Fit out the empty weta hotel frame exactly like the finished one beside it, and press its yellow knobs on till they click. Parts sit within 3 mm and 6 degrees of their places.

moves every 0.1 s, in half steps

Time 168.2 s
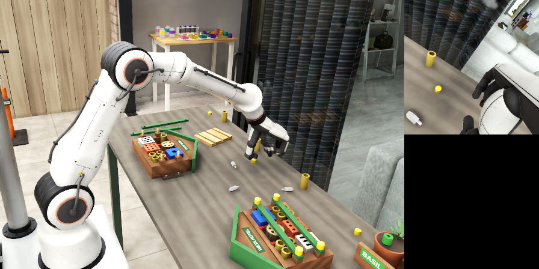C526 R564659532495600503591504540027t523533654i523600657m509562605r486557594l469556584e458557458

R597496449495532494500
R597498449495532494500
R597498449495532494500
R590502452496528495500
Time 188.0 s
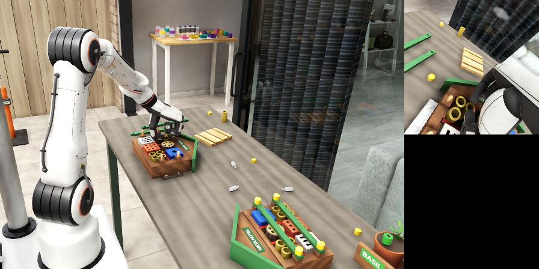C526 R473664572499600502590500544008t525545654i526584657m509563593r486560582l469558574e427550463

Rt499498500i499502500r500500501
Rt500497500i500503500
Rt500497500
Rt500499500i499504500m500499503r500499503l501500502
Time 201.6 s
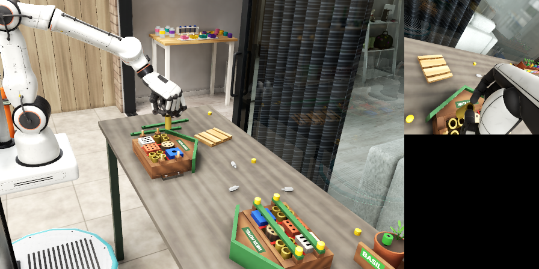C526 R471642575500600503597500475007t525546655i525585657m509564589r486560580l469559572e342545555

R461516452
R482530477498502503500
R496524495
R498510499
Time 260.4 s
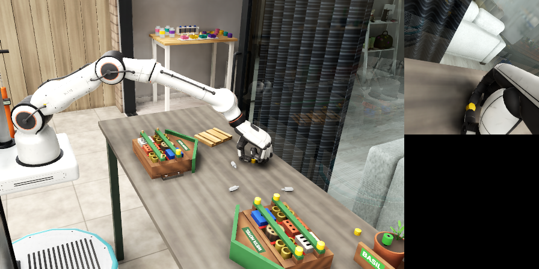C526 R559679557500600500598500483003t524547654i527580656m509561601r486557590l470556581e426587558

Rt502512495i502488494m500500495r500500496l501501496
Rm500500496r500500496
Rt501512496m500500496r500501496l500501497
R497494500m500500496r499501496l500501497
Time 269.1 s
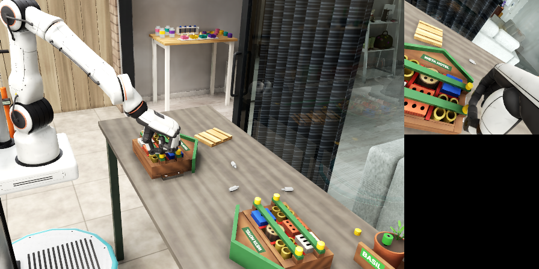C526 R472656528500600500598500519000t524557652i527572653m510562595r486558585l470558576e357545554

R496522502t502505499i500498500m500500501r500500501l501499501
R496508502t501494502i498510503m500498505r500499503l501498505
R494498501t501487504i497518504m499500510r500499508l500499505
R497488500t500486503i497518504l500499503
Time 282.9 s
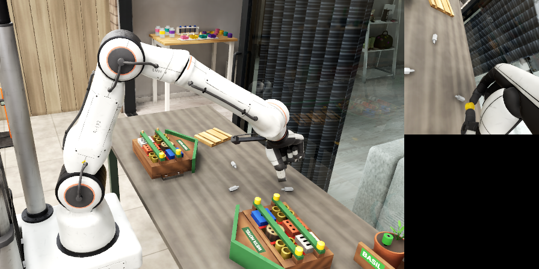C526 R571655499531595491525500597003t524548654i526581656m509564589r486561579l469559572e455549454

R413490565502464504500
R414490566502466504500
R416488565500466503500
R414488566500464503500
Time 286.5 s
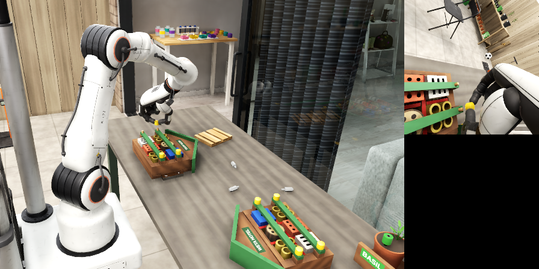C526 R462653586510595529405500532003t524548654i526581656m509564589r486561579l469559572e442551478

R505514496499498502500
R504512498
R502512497498500499500
R501510498
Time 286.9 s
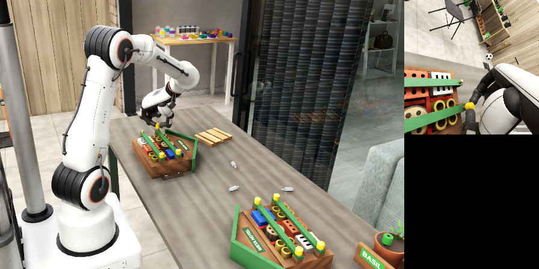C526 R463656586510595528405500532003t524548654i526581656m509564589r486561579l469559572e444552479

R500510497
R500510497
R500508497
hold
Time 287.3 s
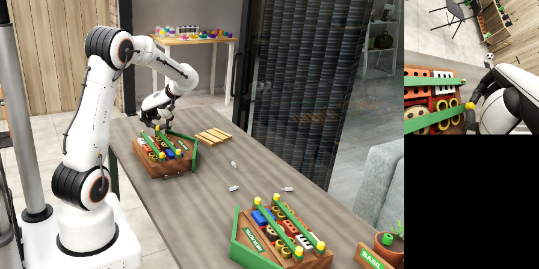C526 R462658586510595528405501532003t524548654i526581656m509564589r486561579l469559572e444552480

hold
hold
Rt501506498i501494498
Rt499500500i500499500
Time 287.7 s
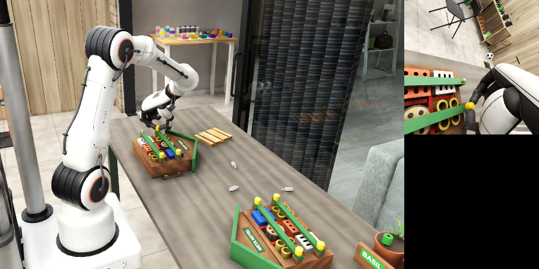C526 R462658586510595528405501532003t524548654i526581656m509564589r486561579l469559572e444552480

Rt500499500i500501500
Rt500498499i500501499
Rt500498499i500502499
Rt500498500i500502500
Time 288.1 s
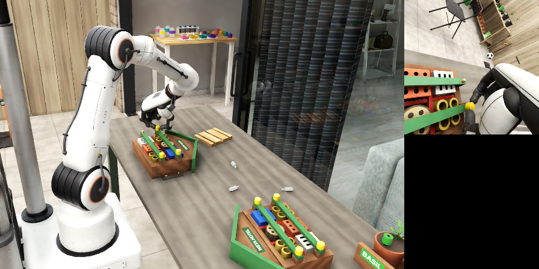C526 R463658586510595528405501532007t524545654i526583656m509564589r486561579l469559572e444552480

Rt500495500i499508500m500499506r500498505l501498504
Rt500497500m500499508l500498504
Rt500499500i499505500m500499508r500498510l501497508
Rm499500508r500498507l500499505
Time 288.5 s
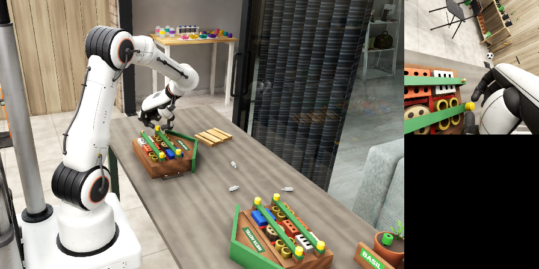C526 R463658586510595528405501532014t524542654i525591656m509563597r486559586l469557577e444552480

R500492497m499499508r500500505l500500504
R500480497m500500503r500500503l501500502
R500474497496500502500m500500503r500500503l501500502
R500480497485500507500m500500502l501500502
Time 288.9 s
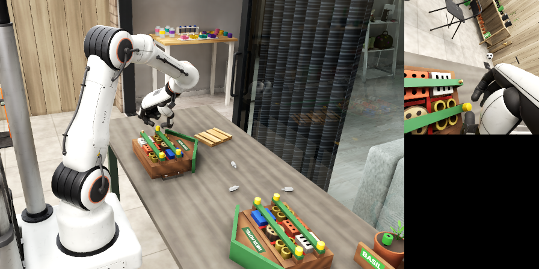C526 R463656586510595528405500532013t524542654i524591656m509562603r486558591l469556582e444552479

R502488501476500509500r500499502l500500502
R500494503473500510500
R499496502473500510500l501499501
R500496500474500508500l501499501
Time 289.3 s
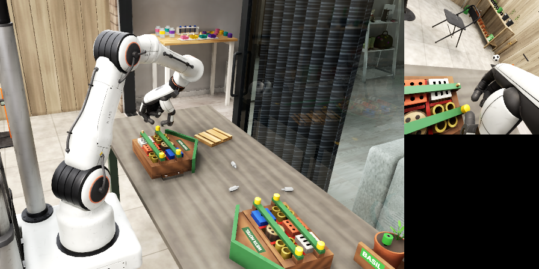C526 R462654585503600509405500532013t524542654i524591656m509561605r486557594l469556584e447556488

R500496500481500506500
R498498499
hold
hold
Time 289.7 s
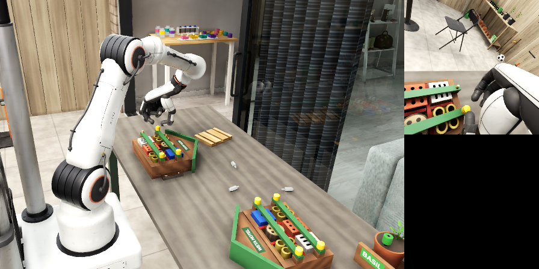C526 R462654585500600500405500532013t524542654i524591656m509561605r486557594l470555585e449559492

hold
Rt500504500i500495500
hold
Rt500504501
Ri501495500
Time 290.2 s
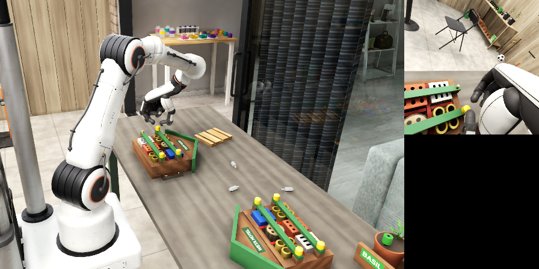C526 R462654585500600500405500532007t524546654i525587657m509561605r486557594l470555585e449559492

Rt500502500i501495500
Rt500503500i501495500
Rt500503500i500495500
Rt500503500i500495500m500500501
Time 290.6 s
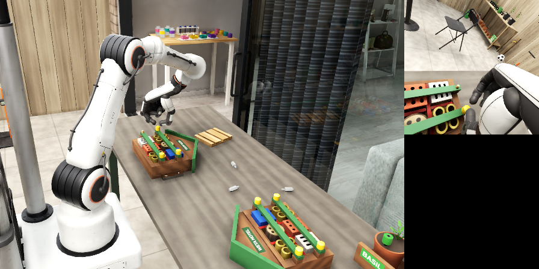C526 R462654585500600500405500532001t524549655i526582657m509562605r486557594l470555585e449559492

Rt500504500i500495500
Rt500504500i501495500
Rt500504500i501495500
Rt500504500
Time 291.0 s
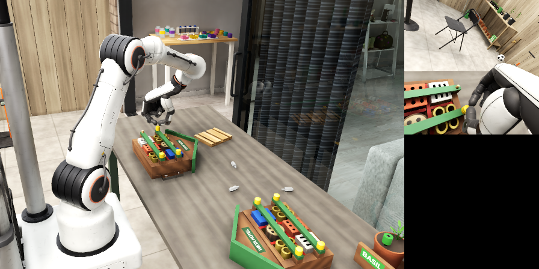C526 R462654585500600500405500532000t524554655i527576657m509561605r486557594l470555585e449559492

R500502497t500504500
R498508499t500505500
R498516499t500501499i500497499
R497520498t500502498i500497498m500500497r500501497l500501497
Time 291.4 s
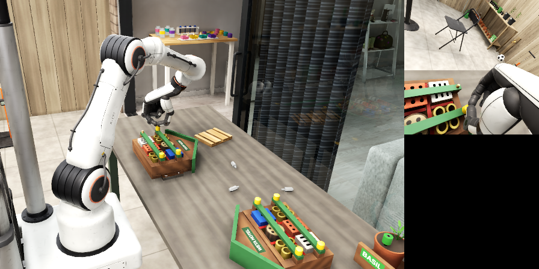C526 R462655585500600500405500532000t524557655i527574656m509561605r486557594l470555585e449559493

R500528497t501503498i501495498m500500496r500500496
R501534496t501508497i501492497m500500495r500500496l501501496
R501536496499500502500t502512496i502489496m500500495r500500496l501501496
R504536495m500500495r500500496
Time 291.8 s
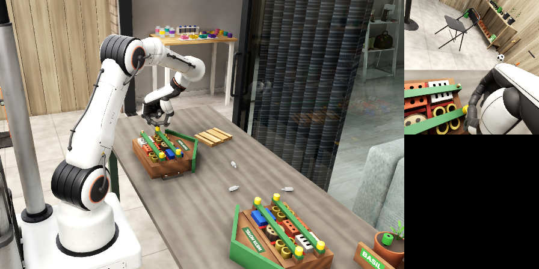C526 R462656586500600501405500532000t524557652i528572654m509562600r486557589l470557580e450560493

R504534495m500500496r500501496l501501497
Rm500500496r500501496l500501497
Rm500500496r500501496l500501497
R502526494t501509498i499492498m500500498r500500498l500500499
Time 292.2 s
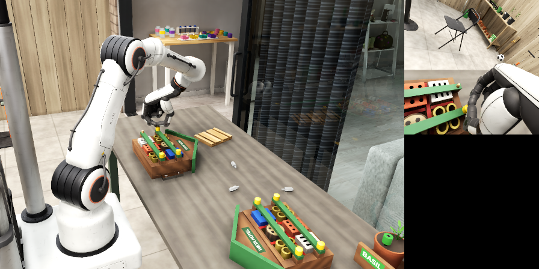C526 R462656586500600500405500532000t525557652i529572654m509562594r486558584l470558576e450560493

R502514494t501500500i499501500m500500504r500499503l501498503
R501502496500500500500t500489503i498514503m500500509r500499509l500499505
R501492496t501485504i497518503m500500507l500499504
R500486497i497517503r499501505l500499502
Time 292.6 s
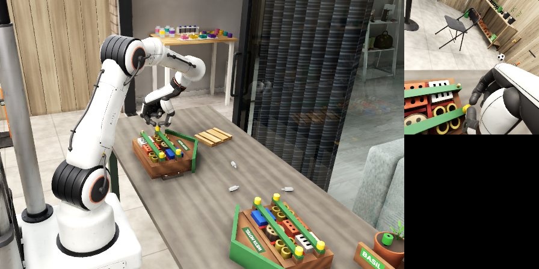C526 R462656585500600500405500532002t524549654i526584656m509561601r486557591l469557580e449560493

R501488496t500492501i498507501m500500503r499500503l500500502
Rt500498499l500500502
R500498497t500500499m500500503r500500501l500500502
R500504497m500501502l501500502
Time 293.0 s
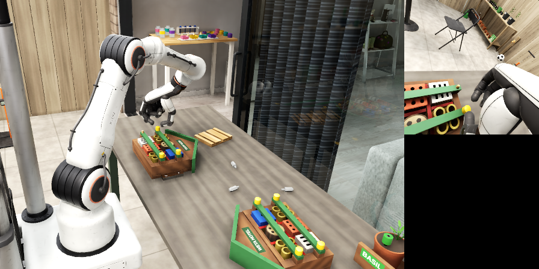C526 R462654585500600500405500532013t524542655i524591657m509561604r486557594l469556582e449559492

R500512497l501500502
R499518494
R499520494l501499501
R498514496
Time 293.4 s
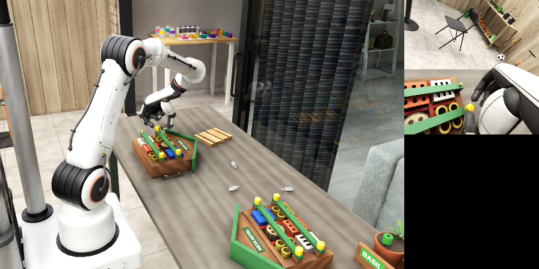C526 R462658585500600500405500532013t524542655i524591657m509562605r486557594l470556584e450560493

R500506497
R500500497
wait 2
Rt500505500i501494500
hold
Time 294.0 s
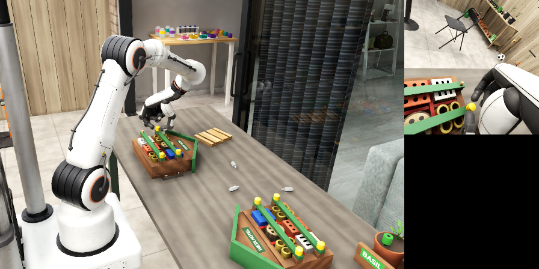C526 R462659585500600500405500532011t524543655i525590657m509562605r486557594l470555584e450560493

Ri501494499
Rt500498500i501494500
Ri500494500
Ri500495500
